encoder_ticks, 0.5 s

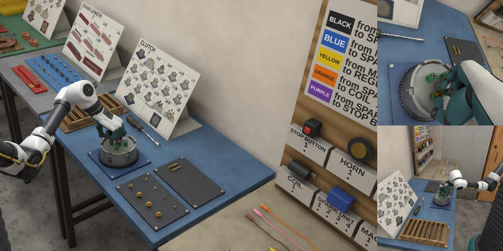R joints 32 -3 76 -35 -98 68, 537 -294 950, -2 8 -100, 26 -96 -8, 5, tips 17 32 107, 18 62 108, 7 43 74, -10 40 66, -21 39 60. Torso joints 432. Base. Camera -544 -845 1852, 80 20 -57, 28 -96 7
2410,2012,2915,1655,938,2824,5,17,32,107,18,62,108,7,43,74,-10,40,66,-21,39,60,432,0,0,2048

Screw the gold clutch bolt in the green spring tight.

2313,2138,3119,2062,1080,2184,5,17,33,106,18,62,108,6,43,74,-10,40,65,-21,39,60,432,0,0,2048
